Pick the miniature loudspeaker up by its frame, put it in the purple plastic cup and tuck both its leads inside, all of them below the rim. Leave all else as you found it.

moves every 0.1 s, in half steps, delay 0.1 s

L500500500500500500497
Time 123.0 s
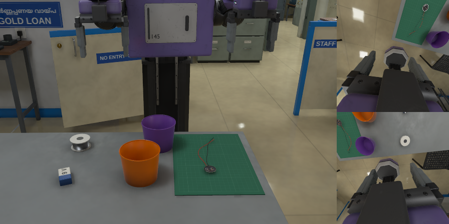C524 R460548444500600500400500490094e442476524 L552546451500600500400500490094e561478533

R487500499 L496506494497502501500
R470500498 L488518482495504502492
R443500495 L476536461488506502500
R420500493 L464552443484510502493
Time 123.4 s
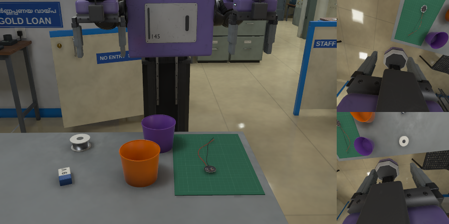C524 R457547444500600500400500490094e441476524 L551548449499600498400499492084e561478533

R407500492 L456566426479512504500
R409500493 L451574418474516504492
R431500494 L448578414472516503500
R458500497 L447580411471516502492
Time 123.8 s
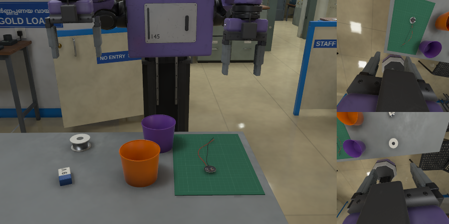C524 R441548442500600500400500490094e434476524 L544559436497599486400497500069e559485526

R481500498 L447580411471516502500
L447580411471516502493
L447580411471516502500
L447580411471514501494
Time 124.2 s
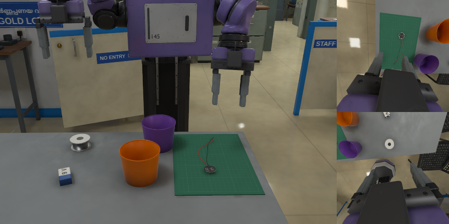C524 R438548442500600500400500490094e432477524 L534574420494595470401496510054e554497517

L450580415471514501500
L455580424474512500500
L463580440478510499500
L475580458485506500500
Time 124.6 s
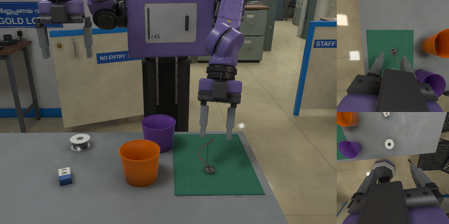C524 R437548442500600500400500490094e432477524 L526588406491590457402499519048e550515509

L486568477489504500500
L494552489494502499497
L498532495496500500497
L498518499
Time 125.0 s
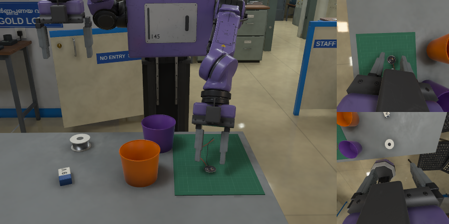C524 R438548442500600500400500490094e432477524 L523600402490587452402500521045e548529507

L500508500
L500502500
hold
hold
L500502500
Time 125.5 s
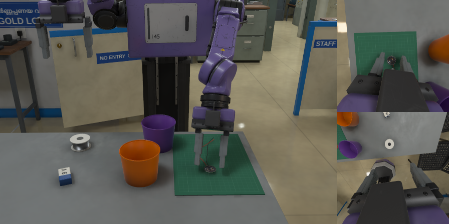C524 R438548442500600500400500490094e432477524 L523601401490587452402500521045e547531507

L501508498
L502514496
L502516494
L502514496
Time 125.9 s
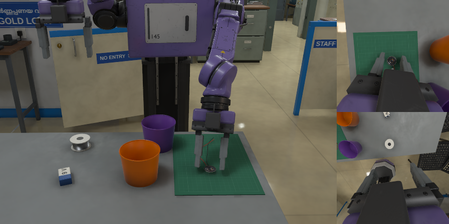C524 R438548442500600500400500490094e432477524 L523603401490587452402500521045e547533507

L501510498
hold
hold
L500504500502500501479
